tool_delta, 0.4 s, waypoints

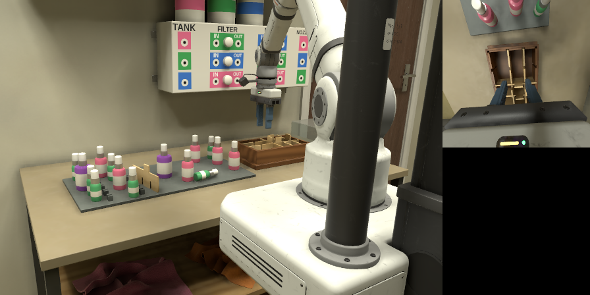R 149 254 1238, 0 100 0, -51 0 86, 38. Base. Camera 382, 0 26 96, 100 -2 0

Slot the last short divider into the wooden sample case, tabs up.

R647475493500500492500 B500500500
